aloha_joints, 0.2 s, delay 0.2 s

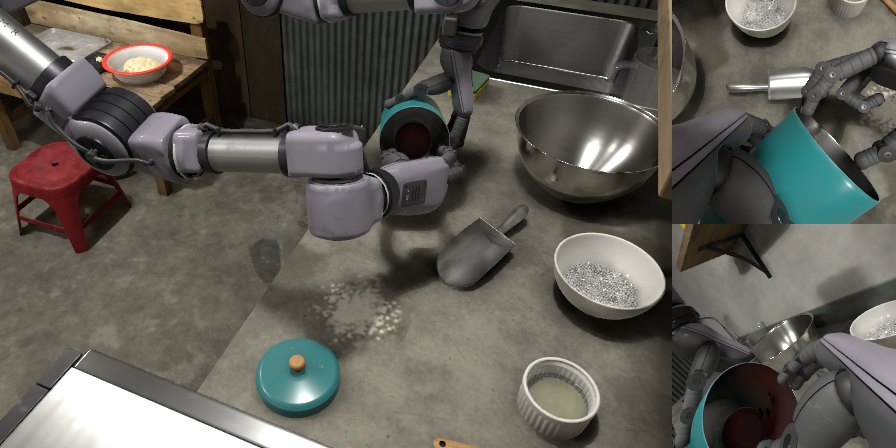R joints 40 -7 61 64 -72 7, 643 26 166, -31 89 -34, 94 33 -1, 62, tips 15 11 124, 24 86 126, 5 90 125, -11 40 65, -27 38 59. L joints 59 -11 45 9 -106 22, 617 101 163, -64 -29 -71, -74 2 67, 96, tips 14 8 124, 26 -107 122, 5 -106 125, -16 -106 122, -40 -102 103. Torso joints 648. Base. Camera 801 -659 650, -29 69 -67, 92 39 0
[1.036, -0.190, 0.784, 0.158, -1.850, 0.379, 1.00, 0.014, 0.008, 0.124, 0.026, -0.107, 0.122, 0.005, -0.106, 0.125, -0.016, -0.106, 0.122, -0.040, -0.102, 0.103, 0.707, -0.114, 1.072, 1.110, -1.260, 0.117, 0.65, 0.015, 0.011, 0.124, 0.024, 0.086, 0.126, 0.005, 0.090, 0.125, -0.011, 0.040, 0.065, -0.027, 0.038, 0.059, 0.648, 0.000, 0.000, 0.000]

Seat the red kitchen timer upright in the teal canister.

[1.036, -0.185, 0.789, 0.171, -1.847, 0.379, 0.89, 0.018, -0.041, 0.124, 0.029, -0.091, 0.126, 0.005, -0.082, 0.125, -0.019, -0.094, 0.124, -0.040, -0.102, 0.103, 0.718, -0.100, 1.063, 1.126, -1.270, 0.115, 0.72, 0.015, 0.004, 0.124, 0.025, 0.091, 0.125, 0.005, 0.088, 0.126, -0.011, 0.040, 0.066, -0.027, 0.038, 0.059, 0.649, 0.000, 0.000, 0.000]
